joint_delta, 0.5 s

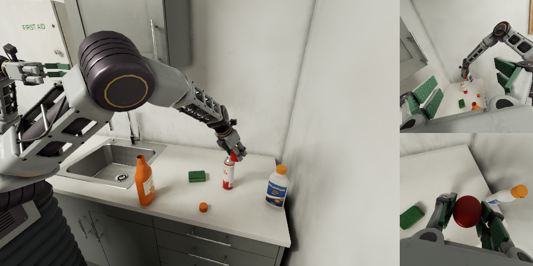R joints -17 134 -20 90 -63 31 41, 574 -713 1160, 41 -34 -85, -63 -78 1, 51. L joints 67 25 -32 132 -99 57 17, 359 -95 1514, 15 -99 -7, -99 -15 -1, 112. Torso joints 451. Camera -130 -743 1576, 87 25 -42, 27 -96 -1

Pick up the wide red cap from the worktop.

R418508590454512511499494 L501500500502499500502500
